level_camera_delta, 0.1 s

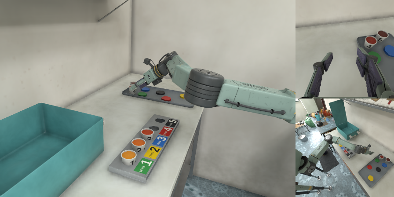R -37 355 1037, -65 63 42, 54 0 84, 60. Base. Camera 459, 2 38 93, 100 -5 0

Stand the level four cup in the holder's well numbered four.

R490501551501505502500
